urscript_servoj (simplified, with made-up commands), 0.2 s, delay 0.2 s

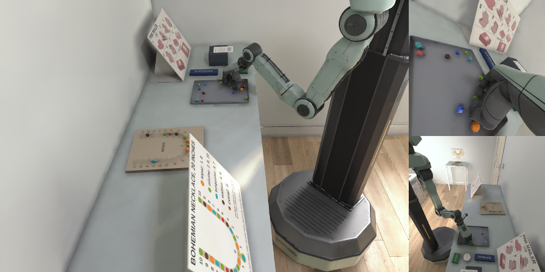R joints 83 13 111 -5 -87 7, 149 -550 7, 0 0 -100, -2 -100 0, 2, tips 23 39 128, 25 67 131, 8 53 86, -13 48 76. Torso joints 572. Base. Camera 1071 451 859, -44 -62 -65, -77 63 -8
servoj([1.4466, 0.2206, 1.9436, -0.0906, -1.5246, 0.1183])
rq_move(251)
set_thumb([0.023, 0.039, 0.128])
set_index([0.025, 0.067, 0.131])
set_middle([0.008, 0.053, 0.086])
set_ring([-0.013, 0.048, 0.076])
set_torso([0.572])
set_base([0.000, 0.000, 0.0000])

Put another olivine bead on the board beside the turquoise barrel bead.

servoj([1.4348, 0.2453, 1.9794, -0.0976, -1.5855, 0.1221])
rq_move(254)
set_thumb([0.023, 0.043, 0.128])
set_index([0.026, 0.064, 0.130])
set_middle([0.008, 0.053, 0.081])
set_ring([-0.013, 0.049, 0.072])
set_base([0.000, 0.000, -0.0002])
